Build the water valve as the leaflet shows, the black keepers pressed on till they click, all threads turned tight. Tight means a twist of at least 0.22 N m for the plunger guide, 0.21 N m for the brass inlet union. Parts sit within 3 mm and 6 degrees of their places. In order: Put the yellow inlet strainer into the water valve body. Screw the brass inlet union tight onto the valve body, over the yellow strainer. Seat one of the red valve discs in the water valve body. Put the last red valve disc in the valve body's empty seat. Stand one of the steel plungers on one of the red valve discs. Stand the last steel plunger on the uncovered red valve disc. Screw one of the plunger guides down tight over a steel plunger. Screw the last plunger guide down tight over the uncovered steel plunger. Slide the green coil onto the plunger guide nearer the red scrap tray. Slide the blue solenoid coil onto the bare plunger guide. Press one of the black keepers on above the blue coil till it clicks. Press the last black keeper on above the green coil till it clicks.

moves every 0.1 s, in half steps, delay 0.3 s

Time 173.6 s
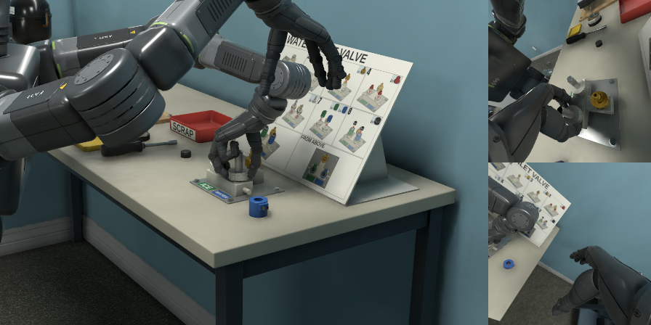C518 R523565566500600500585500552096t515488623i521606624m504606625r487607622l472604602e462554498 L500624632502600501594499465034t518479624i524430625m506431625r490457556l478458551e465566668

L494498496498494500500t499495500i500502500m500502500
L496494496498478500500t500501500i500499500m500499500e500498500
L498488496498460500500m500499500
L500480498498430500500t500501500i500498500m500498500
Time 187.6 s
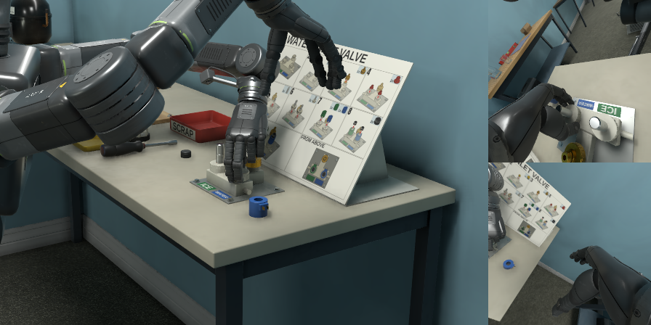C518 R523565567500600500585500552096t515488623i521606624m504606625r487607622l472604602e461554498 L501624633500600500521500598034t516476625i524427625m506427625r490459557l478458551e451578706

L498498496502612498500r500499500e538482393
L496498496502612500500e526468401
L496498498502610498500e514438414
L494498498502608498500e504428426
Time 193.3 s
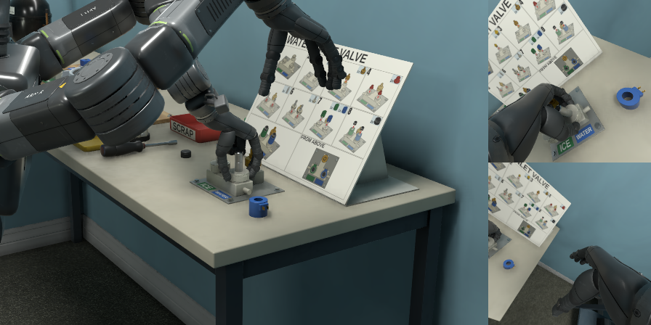C518 R523565566500600500585500552096t515488623i521606624m504606625r487607622l472604602e461554498 L500624632500600501410500457035t516476624i524426625m506426625r490459564l479461558e451545689

L498498500498586500500r500499497l500500498
L498498500498574500500
L498498500498570498500t502485496r500499497l500499498
L498498500500568498500e501554526
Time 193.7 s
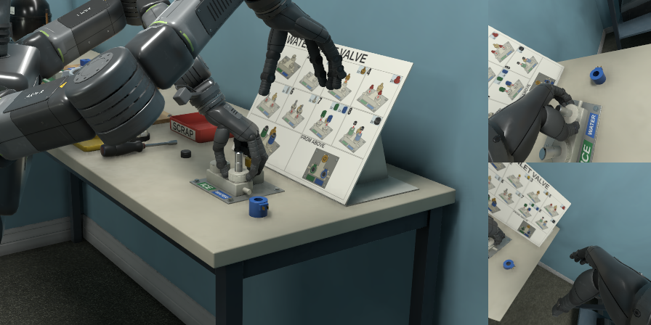C518 R523565567500600500585500552096t515488623i521606624m504606625r487607622l472604602e461554498 L500624632499600501404499530034t515475624i524427625m506426625r490459560l479460555e443548705

L498498500500570500500e511584524
L498498500500572500500m500508498r500499498l500499499e516588514
L498498500500582500500e526594497
L498498500500592500500
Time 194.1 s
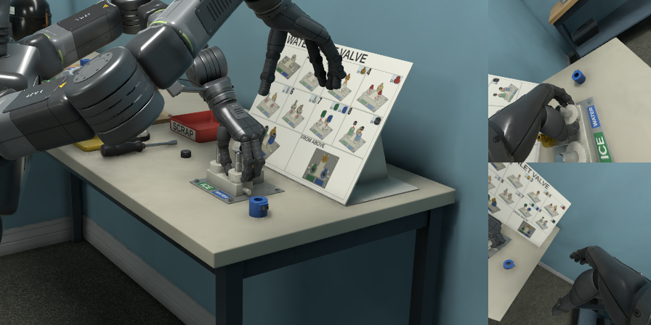C518 R523565567500600500585500552096t515488623i521606624m504606625r487607622l472604602e461554498 L500624632500600500432500573034t515476624i523428625m506427625r490458558l478459552e440556712

L498498500500602500500
L498498500500608500500e555530433
L500498500500612500500
L500498498500612500500e556502405
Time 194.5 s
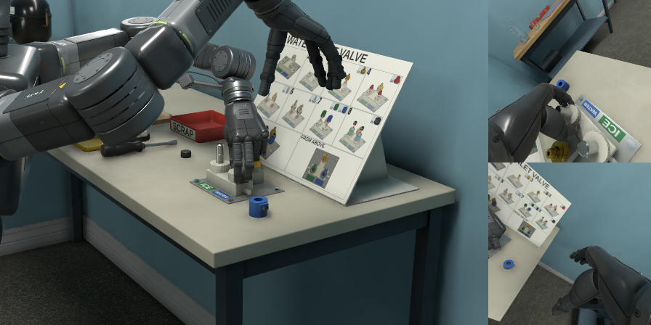C518 R523565567500600500585500552096t515488623i521606624m504606625r487607622l472604602e461554498 L500624632500600501483499599034t516476624i523428625m506428625r490458556l478458551e446574712

L498498498500610500500e552490399
L498498498502610498500
L498498498502612498500e538486395
L498498498502612500500t499483496i500507499m500506498r500499500e526466401
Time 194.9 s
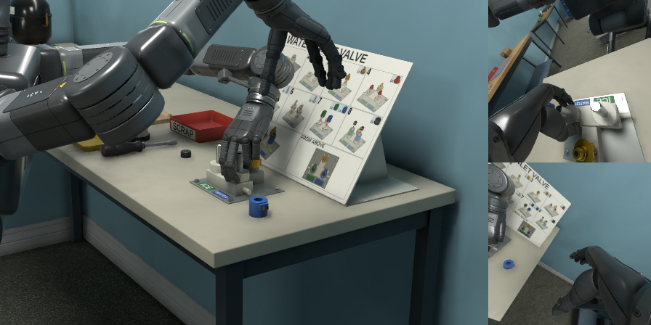C518 R523565567500600500585500552096t515488623i521606624m504606625r487607622l472604602e461554498 L501625632500600500558500581034t516477624i523428625m506428625r490458556l478458551e457579696

L496498498502612500500e514436410
L494498498502606498500e504430428
L494498500502570498500t496483496
L496498502502530500500
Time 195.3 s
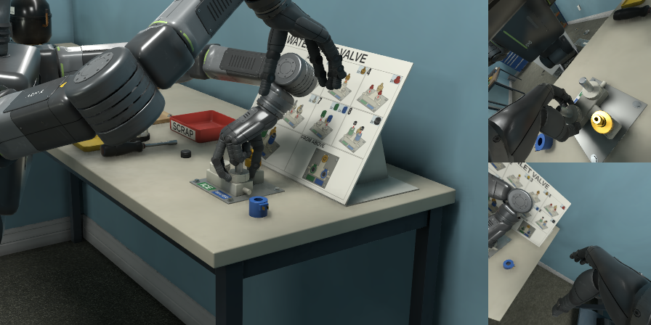C518 R523565567500600500585500552096t515488623i521606624m504606625r487607622l472604602e461554498 L501625632500600499599500515034t518477624i524428625m506429625r490457556l478458551e464575676

L496498502
L496498502502502498500
hold
L496498500502500498500t496486497i499506499m500504499
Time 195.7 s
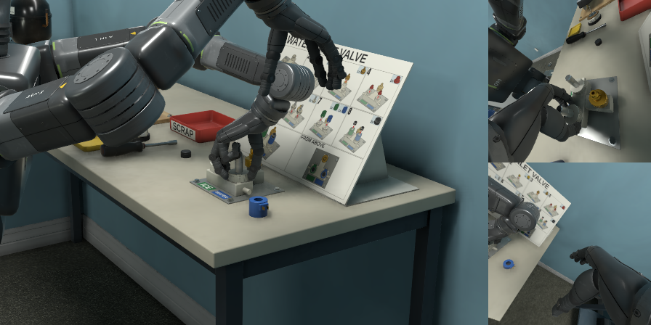C518 R523565566500600500585500552096t515488623i521606624m504606625r487607622l472604602e461554498 L501624632499600499593501464034t518477624i525428625m506429625r490457556l478458551e465566667

L496498500502498498500t498495499i500502500m500502500
L496496502502494498500t500501500i500499500m500499500
L496492502502480498500t500501500i500499500m500499500e500494500
L498488502502460498500t500501500i500498500m500498500e498496508
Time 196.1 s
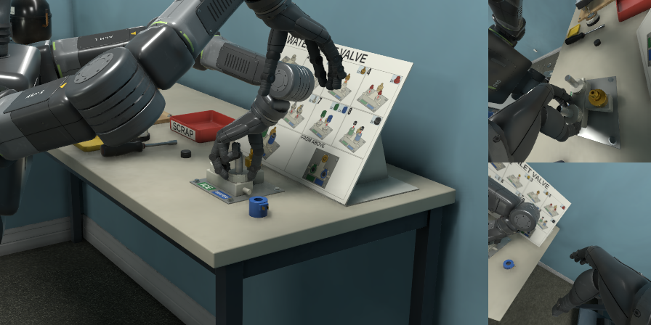C518 R523565566500600500585500552096t515488623i521606624m504606625r487607622l472604602e461554498 L501624632499600499593500464034t518477624i525428625m506429625r490457556l478458551e465566667

L500482504500430498500t500501500i500497500m500497500e497498528
L502480508500406498500t500504500i500495500m500494500r500501501l500500501e491500552
L502484508500392500500t498505500i499496500r500502503l501502503e484494570
L498492506500388500500t498504500r500503504l500501503e474494589
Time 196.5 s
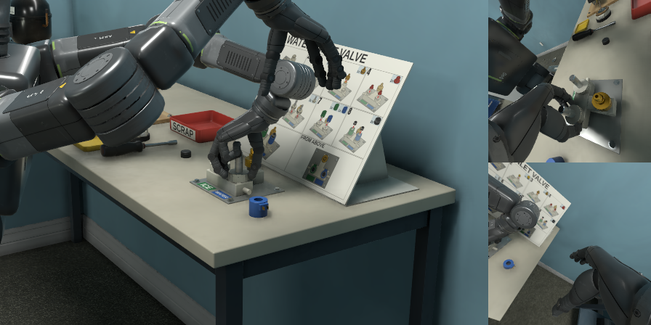C518 R523565566500600500585500552096t515488623i521606624m504606625r487607622l472604602e461554498 L500623631500600500598500478038t518480625i525427626m506428625r490457556l478458551e465565667

L496498506500388500500t498502500r500501506l501502505e464502603
L496496504500388498500r500501504l500501503
L496498504500386498500t499500500l500500503
L496498504500388498500r500500502l500500502e440474587
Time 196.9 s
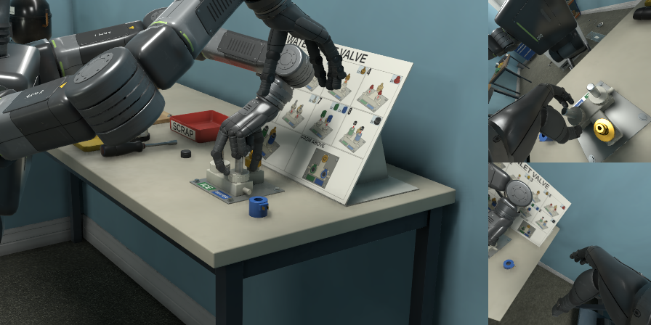C518 R523565567500600500585500552096t515488623i521606624m504606625r487607622l472604602e461554498 L501621632500600500587500548047t517485625i524422626m506422625r490459559l478460554e461564682

L496498502500390498500r500500502e439454567
L496498500500392498500
L496498500498400498500r500500502l500500501e448418517
L496498500498408498500
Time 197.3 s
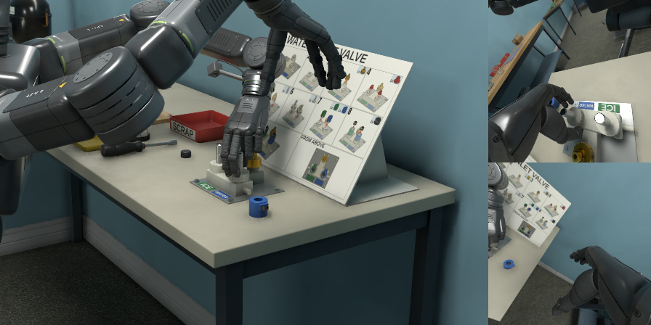C518 R523565567500600500585500552096t515488623i521606624m504606625r487607622l472604602e461554498 L500621632500600501525499597048t516485625i524422626m506422625r490460563l478460557e451562702

L496496500500418498500e469392453
L496498498500430500500l501501501
L498498498500446500500e484406412
L498496500500458500500e486434426
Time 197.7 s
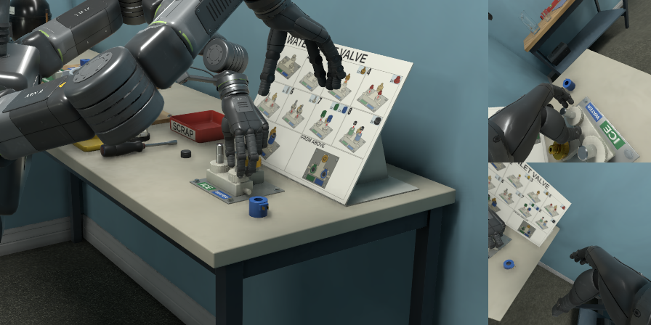C518 R523565567500600500585500552096t515488623i521606624m504606625r487607622l472604602e461554498 L500621632500600500453500588048t515485625i524422626m506422625r490460565l478460559e440545706

L498498502500464500500e493466454
L498498502500464500500e497480470
L496498502500458500500e500488480
L498496498500452498500e506504496
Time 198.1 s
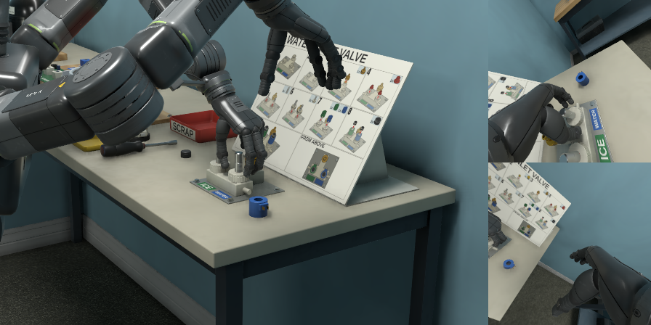C518 R523565566500600500585500552096t515488623i521606624m504606625r487607622l472604602e461554498 L500621632500600500422500562048t515485625i524422626m506422625r490460566l479461560e436526690

L498498498500442498500e518524514
L500498500498430500500e530540519
L498498500498414500500e544550505
L498498500500400500500e549538469
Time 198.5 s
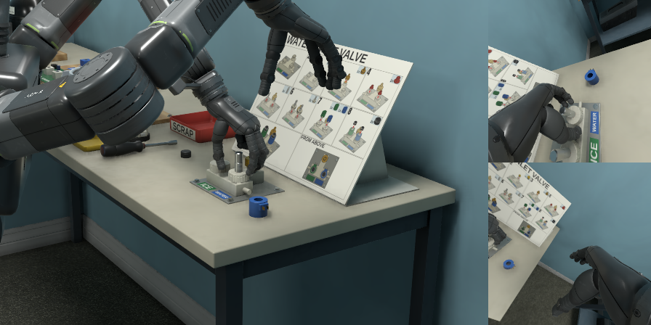C518 R523565566500600500585500552096t515488623i521606624m504606625r487607622l472604602e461554498 L500621632500600501407499536048t515485625i524422626m506422625r490460566l479461560e436524686

L498502500502392500500e557538445
L500508498502390500500e567562451
L498516500500412500500e561574467
L498518502500448500500e540556481
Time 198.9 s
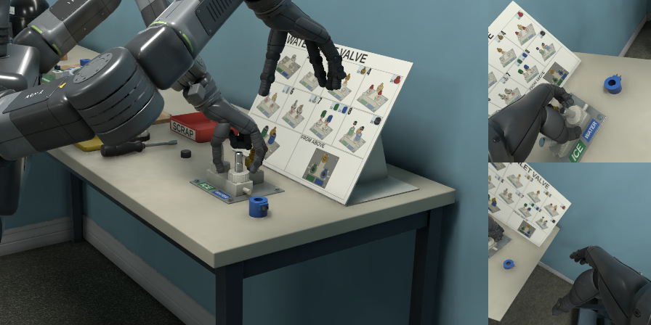C518 R523565567500600500585500552096t515488623i521606624m504606625r487607622l472604602e461554498 L500621632500600499403500477048t515485625i524422626m506422625r490460566l479461560e444532687

L496514504502476500500e520530490
hold
hold
hold
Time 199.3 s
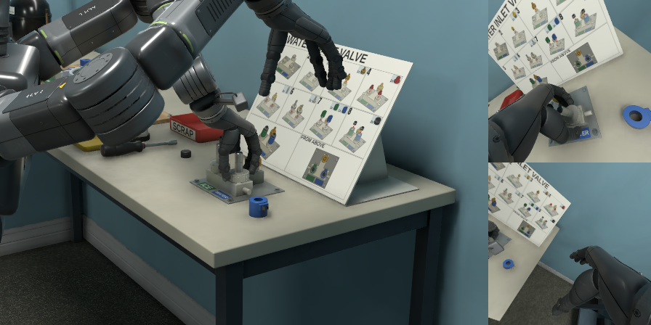C518 R523565566500600500585500552096t515488623i521606624m504606625r487607622l472604602e461554498 L500624631500600500434500425048t515485625i524422626m506422625r490460566l479461560e455544679

Lt500499500i500501500
L500498502498502500500t500495500i500505500m500505500
L500498502498504500500
L498498502500506500500t499495500i500506500
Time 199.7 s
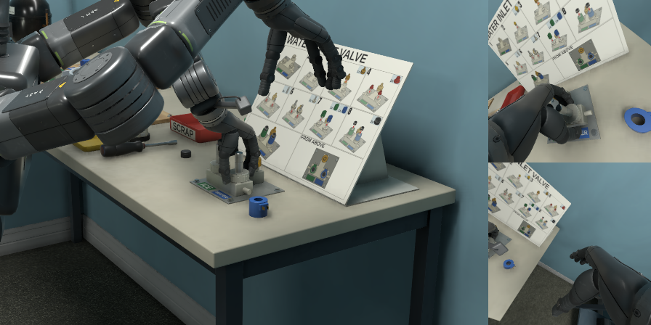C518 R523565566500600500585500552096t515488623i521606624m504606625r487607622l472604602e461554498 L500624631500600501436501423048t515485625i524422626m506422625r490460566l479461560e455545678

L496498502500510500500t499495500i500506500
L496498500500514500500t500496500i500501500m500499500
L496498500500520500500t500495500m500499500
L496498500500532500500t500499499i499503499m500501500
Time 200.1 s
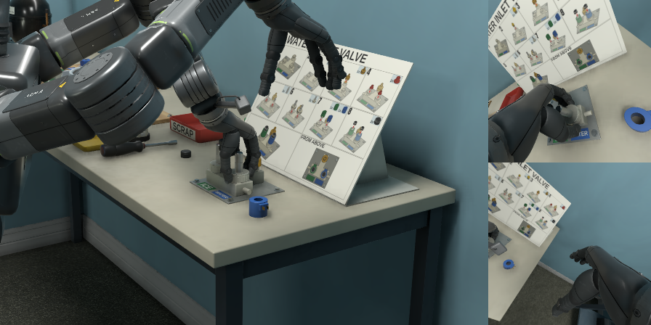C518 R523565566500600500585500552096t515488623i521606624m504606625r487607622l472604602e461554498 L500624632500600500435500424040t515481625i524426626m506426625r490460566l479461560e455545679

L496498500500550500500t501489497i499510498m500507498r500500499l500499499
L496498502498576500500t502478494i498516497m500513497r500500497l500500497e471500563
L496498502498598500500t503470490i498519495m500516495l501500497
L494498502500608500500r500500497l501500497e456518589
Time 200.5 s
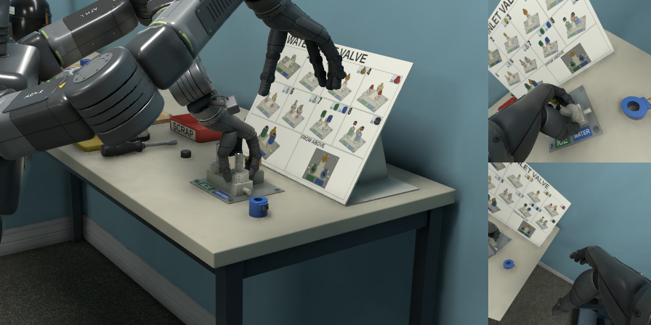C518 R523565566500600500585500552096t515488623i521606624m504606625r487607622l472604602e461554498 L500624631500600501421500439036t515477624i524426626m506425625r490460566l479461560e454545683

L494498498498608500500t501470490i499520495m500513496r500500497l501499497
L496498494498600500500t497471490i501523494e461520565
L494500490498592502500t497471490i503523495r499500497l500500498e473510539
L492498482496582502500r499500497l500500498e485512524
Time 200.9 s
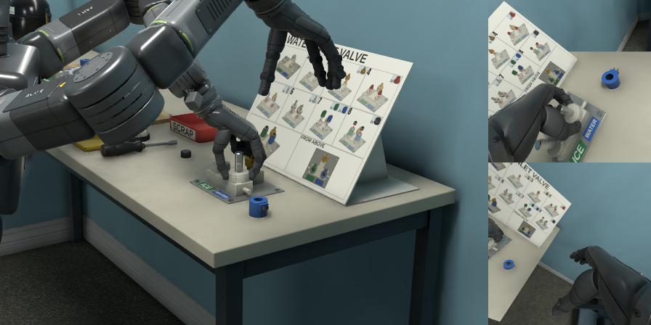C518 R523565567500600500585500552096t515488623i521606624m504606625r487607622l472604602e461554498 L500625633500600501400500503034t522475624i520423626m506429625r491460562l479461556e447546699

L487498476496576502500e496532522
L481498470496574502500t505479491i503525494m500504499r500499498l500499498e507564526
L475498469496576504500i504524494m500504499r500499498
L469496469496572508500t505486494i504523494
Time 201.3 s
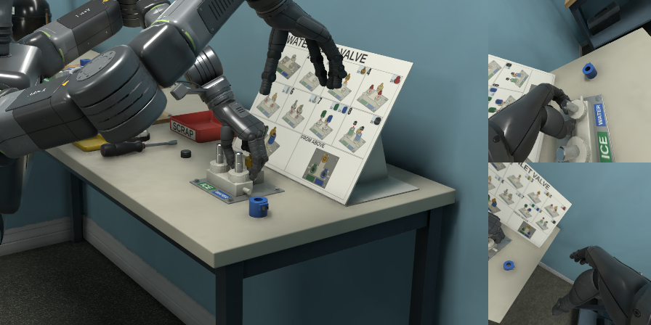C518 R523565568500600500585500552096t515488623i521606624m504606625r487607622l472604602e461554498 L502625636501600502418500558016t512463621i518425626m506440621r490460559l479460553e440549709

L463496469496550508500i505522494m500502500r500499499l500499499
L492494494500500498500t503492497i505521494m500503500r500499499
L488492496502492500500t502492497i505520494
Lt502493498i501515496m500505499r500498499
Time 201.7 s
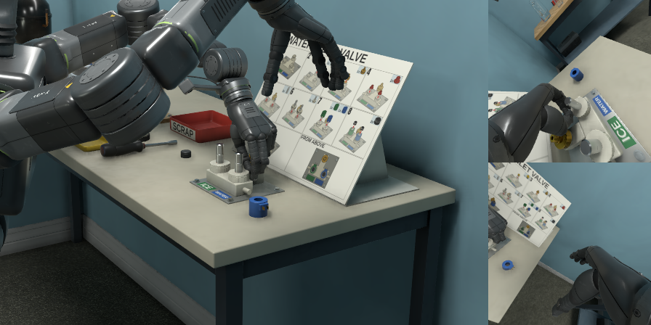C518 R524566567500600500585500552096t515488623i521606624m504606625r487607622l472604602e461554497 L506625636504600501451501587000t515451617i516432625m505444620r490459557l479459552e441561714

L488502494498506506500t502492497i499515495m500506498
Lt501492497i500516495m500506498
Lt501491496i499516495m500506498
L484506498500502506500t500499500i500510497m501500500r500501501l500500501
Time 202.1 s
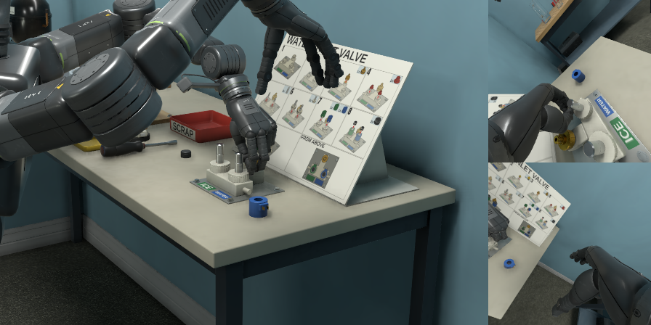C518 R522565566500600500586499552096t515488623i521606624m504606625r487607622l472604602e460554497 L506623636507600503448501586000t517447617i521440625m505445621r490458556l478458551e441561714

L484504498500502508500t499518505i501495500m501487503r499501504l501502503
L486500498498502510500t498534507i502483500m501477504r500501506l501503505
L486496498498502510500t498536506i502481500m500478503r500502508l501502506
L490494496498500510500i502481500m500485501l500501505
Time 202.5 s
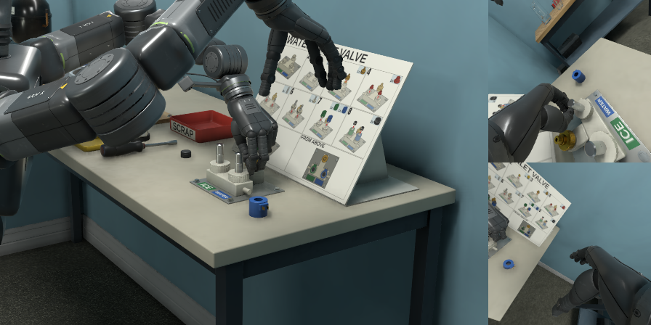C518 R523565566500600500585500552096t515488623i521606624m504606625r487607622l472604602e461554497 L506623636506600501449502586000t517447617i522441625m505447621r490457556l478458551e441562714

L496490498498500508500i502487499m500494500
L500492500498500506500i500496500r500500502
Li500502500l500500501
L496498498500500502500
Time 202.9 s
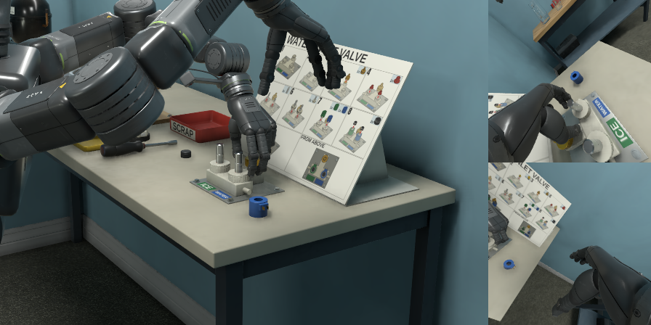C518 R522565567500600500585500552096t515488623i521606624m504606625r487607622l472604602e461554498 L505622636500600500449500586046t515483624i524420625m506423625r490460565l479461558e441562714

L490496494i500504500
L482496490
L478496490
L478498488
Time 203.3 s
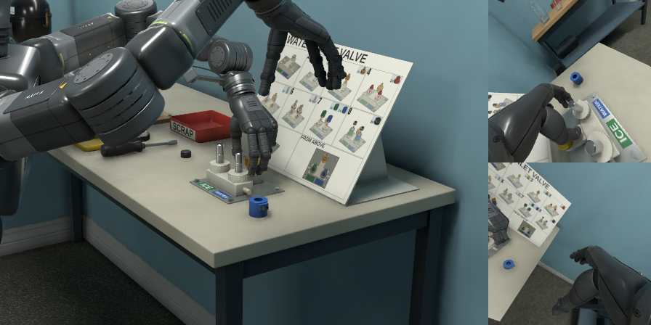C518 R523565567500600500585500552096t515488623i521606624m504606625r487607622l472604602e461554498 L504621635497600500449499586049t515485624i524420625m506422625r490460566l478461560e442563713

L480498488
L484500492
L492504496e500494498
L496510500
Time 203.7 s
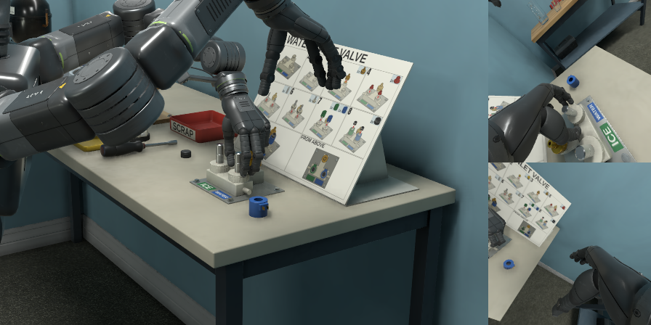C518 R523565567500600500585500552096t515488623i521606624m504606625r487607622l472604602e461554498 L500621633497600500449499586048t515485624i524422625m506422625r490460566l478461560e441562714

L496516500
L496518500
L498514500
hold
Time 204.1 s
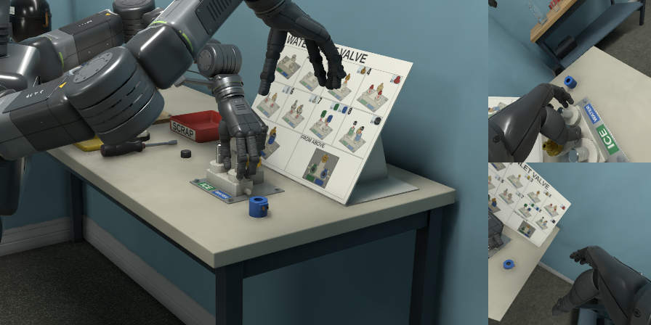C518 R523565567500600500585500552096t515488623i521606624m504606625r487607622l472604602e461554498 L499623632497600500449499586048t515485624i524422625m506422625r490460566l478461560e441561713

hold
Lt500499501
hold
L498504502
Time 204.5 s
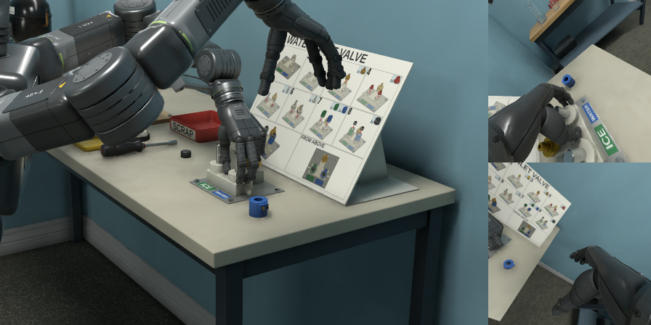C518 R523565567500600500585500552096t515488623i521606624m504606625r487607622l472604602e461554498 L499625632498600500449499586048t515485624i524422625m506422625r490460566l478461560e442562713

L500504502
L504504502500500498500
L506504502500500496500t499499500
L506504502
L504504502498500496500t497498500
L500504502
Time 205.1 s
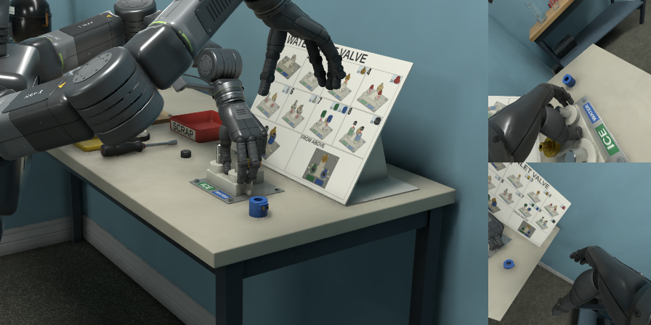C518 R523565567500600500585500552096t515488623i521606624m504606625r487607622l472604602e461554498 L500625632498600500449499586049t517486625i524422625m506422625r490460566l478461560e442562713

Lt496497499
hold
Li500501500m500501500
Lt499495500i500505500m500505500
